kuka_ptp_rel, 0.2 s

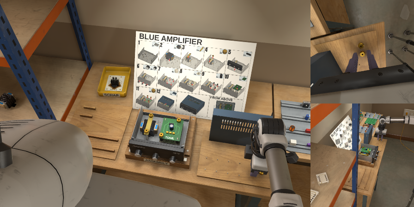R joints 95 90 -98 101 -92 82 -84, 604 -362 29, 1 0 -100, -100 0 -1, 27. Torso joints 673. Base. Camera 75 -190 961, 61 17 -77, 21 -98 -4

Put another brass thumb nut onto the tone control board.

GRIP(7.1)
